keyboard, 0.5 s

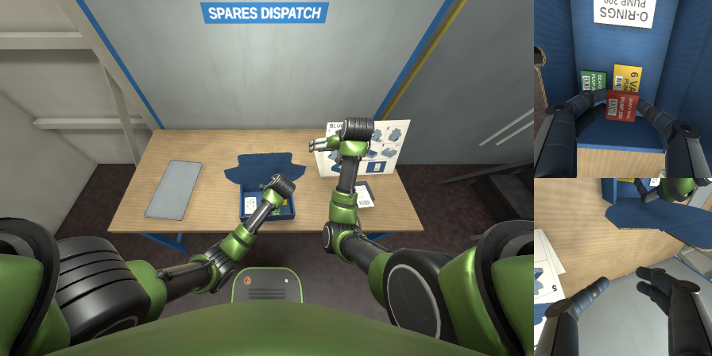R 211 581 510, -53 75 39, -85 -48 -23, 37, tips 0 -28 145, 12 26 146, -12 26 146. L 48 792 386, -1 100 -1, -6 1 100, 36, tips 0 25 145, 12 -28 146, -12 -28 146. Base. Head 0 58. Camera 1668, 0 85 53, 100 0 0

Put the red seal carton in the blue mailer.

L> a1 f20 w1 x15
